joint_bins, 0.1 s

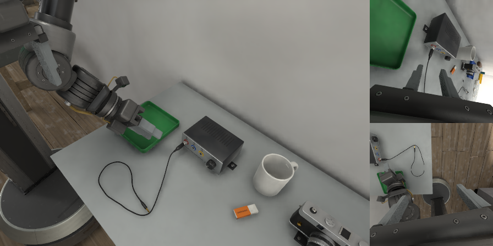R joints 147 -6 -140 86 -33 60 -172, 526 -40 346, 0 0 -100, 0 -100 0, 110. L joints 115 -6 -139 107 -69 -19 115, 596 165 110, 61 37 -71, 77 -5 64, 38. Torso joints 681. Camera 854 -120 565, -34 59 -73, 84 54 5

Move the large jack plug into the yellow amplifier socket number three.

128 128 128 128 128 128 128 255 124 128 129 127 124 122 124 81 127
